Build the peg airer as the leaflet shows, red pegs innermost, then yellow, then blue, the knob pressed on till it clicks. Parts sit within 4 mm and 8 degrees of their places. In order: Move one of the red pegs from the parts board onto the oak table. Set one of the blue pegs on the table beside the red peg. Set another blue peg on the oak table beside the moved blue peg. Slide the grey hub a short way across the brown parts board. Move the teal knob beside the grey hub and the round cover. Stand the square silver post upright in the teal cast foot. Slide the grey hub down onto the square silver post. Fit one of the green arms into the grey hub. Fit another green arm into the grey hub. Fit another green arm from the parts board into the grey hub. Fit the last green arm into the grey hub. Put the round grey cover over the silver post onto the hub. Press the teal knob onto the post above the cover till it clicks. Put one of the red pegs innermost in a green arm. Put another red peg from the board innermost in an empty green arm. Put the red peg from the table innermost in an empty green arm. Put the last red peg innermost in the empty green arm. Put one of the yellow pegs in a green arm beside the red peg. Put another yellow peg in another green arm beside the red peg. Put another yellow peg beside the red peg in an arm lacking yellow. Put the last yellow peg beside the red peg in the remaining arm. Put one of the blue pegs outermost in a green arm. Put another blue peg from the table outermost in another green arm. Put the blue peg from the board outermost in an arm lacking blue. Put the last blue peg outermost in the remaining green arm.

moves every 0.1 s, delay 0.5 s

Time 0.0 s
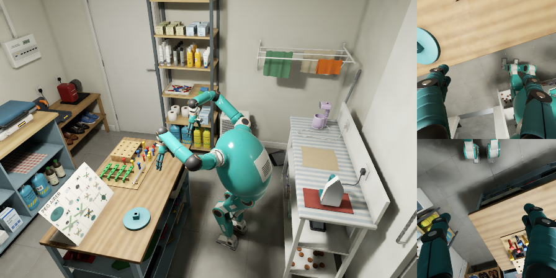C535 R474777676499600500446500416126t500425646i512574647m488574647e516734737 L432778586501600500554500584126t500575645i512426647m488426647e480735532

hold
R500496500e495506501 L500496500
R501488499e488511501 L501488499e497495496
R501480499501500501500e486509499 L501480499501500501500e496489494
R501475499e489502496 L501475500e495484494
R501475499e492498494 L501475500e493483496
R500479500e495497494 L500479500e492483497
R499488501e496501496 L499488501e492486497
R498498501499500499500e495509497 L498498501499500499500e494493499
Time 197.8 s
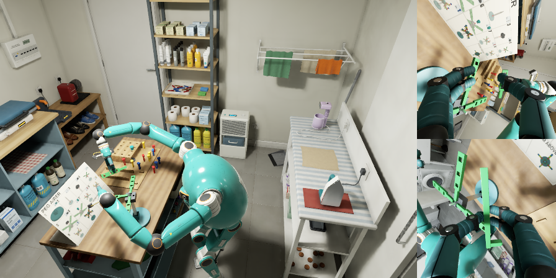C535 R354769558531583453454556569005t500489645i512511647m488511647e396737625 L357763503453559566465419547038t500528645i512473646m488473646e439766430

L501497525499501501500e493491515
L500498517
L501498510
L500500503500500500500
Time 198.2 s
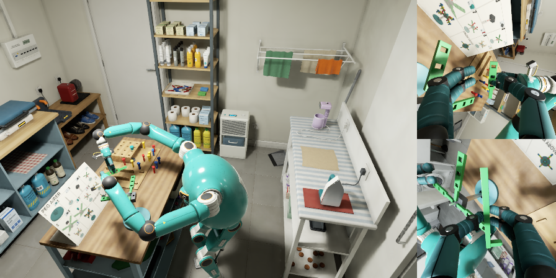C535 R354769558531583453454556569005t500489645i512511647m488511647e396737625 L355759526455559567467420550038t500528645i512473646m488473646e430758442

hold
L500500500
hold
hold
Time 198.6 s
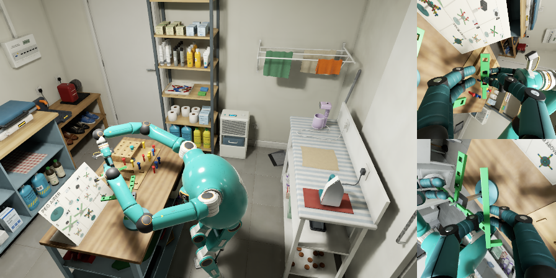C535 R354769558531583453454556569005t500489645i512511647m488511647e396737625 L355758537455560566469420552038t500528645i512473646m488473646e427754449

L498506505499500499500
L494514512499500498500
L492518516500500498500
L491519516500500498500
L491517515
L491516515500500499500
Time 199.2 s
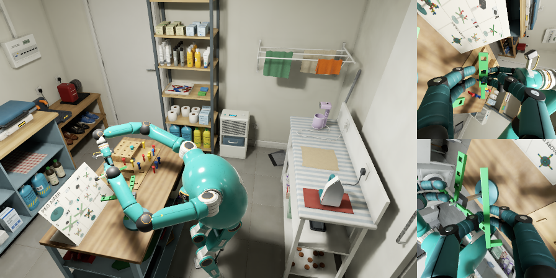C535 R354769558531583453454556569005t500489645i512511647m488511647e396737625 L355758538455560566469420552038t500528645i512473646m488473646e427754450

L492513512
L493510510
L496506506
hold
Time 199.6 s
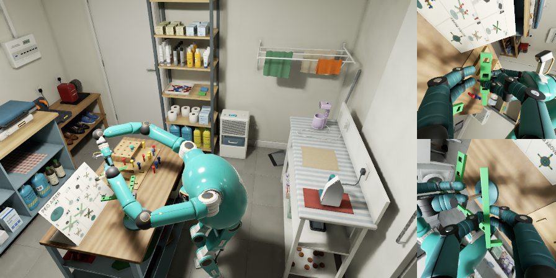C535 R354769558531583453454556569005t500489645i512511647m488511647e396737625 L352764544457562565467422552038t500528645i512473646m488473646e425757455

hold
hold
hold
L499499500t500494500i500506500m500506500
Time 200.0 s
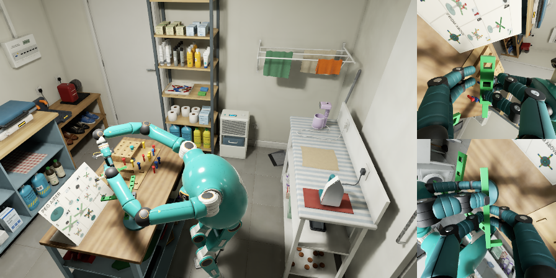C535 R354769558531583453454556569005t500489645i512511647m488511647e396737625 L349770550457562565466422552038t500528645i512473646m488473646e423759461

L499498500501500500500i500505500m500505500
Lt500493498i500505499m500505499
Lt500498500i500502500m500502500
Lt500496500i500504500m500504500
hold
Lt500496500i500504500m500504500
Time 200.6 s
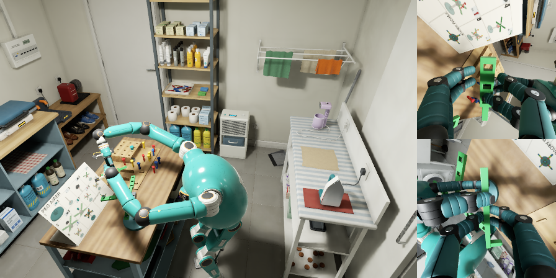C535 R354769558531583453454556569005t500489645i512511647m488511647e396737625 L348771550457562565466422552037t500527645i512473646m488473646e423759461

Lt500501500i500504500m500504500
Rt500509496i500492497m500491496 Lt500494498i500505499m500505499
Rt500503499i500497499m500497499 Lt500485494i500511496m500511496
Rt500499500i500501500m500501500 Lt500478490i500515494m500515494
Rt500498500i500502500m500502500 Lt500480492i500514495
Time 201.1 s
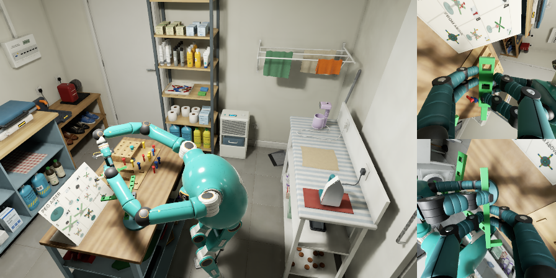C535 R354769558531583453454556569005t500489645i512511647m488511647e396737625 L348770550457562566466421552024t500520645i512479646m488479646e423759461

Rt500497500i500504500m500503500
Rt500496500i500504500m500504500 Lt500482493
Rt500492500i500507500m500507500 Lm500514495
Rt500494500 Lt500483493
